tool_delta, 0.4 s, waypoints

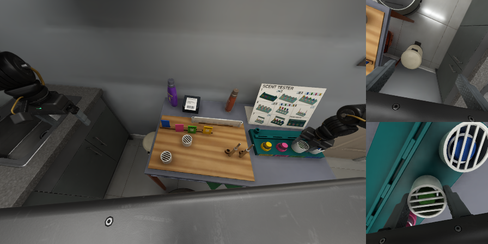R 667 642 285, 0 100 0, 69 0 -72, 57. L -421 374 261, 0 100 0, -100 0 -3, 110. Base. Camera 712, 0 82 57, 100 0 0

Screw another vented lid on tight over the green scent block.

R500500502501500588491 L500500500 B500500500
